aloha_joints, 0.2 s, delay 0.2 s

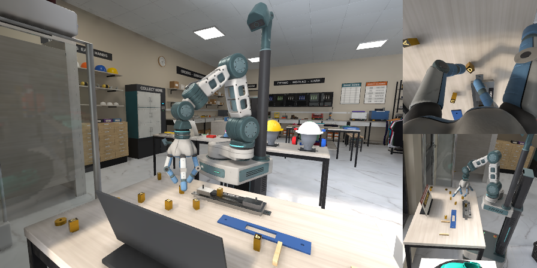R joints -79 89 6 130 0 44 -159, 377 111 61, 0 0 -100, -86 51 0, 32, tips 0 -26 157, 124 0 138, 0 25 157, -124 0 137. Torso joints 594. Base. Camera 765 706 324, -62 -77 -12, -78 63 1
[-1.381, 1.561, 0.102, 2.267, -0.001, 0.768, -2.782, 0.20, 0.000, -0.026, 0.157, 0.124, 0.000, 0.138, 0.000, 0.025, 0.157, -0.124, 0.000, 0.137, 0.594, 0.000, 0.000, 0.000]

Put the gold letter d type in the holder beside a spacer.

[-1.377, 1.565, 0.117, 2.271, 0.002, 0.747, -2.803, 0.20, 0.000, -0.026, 0.157, 0.124, 0.000, 0.138, 0.000, 0.026, 0.157, -0.124, 0.000, 0.138, 0.593, 0.000, 0.000, 0.000]
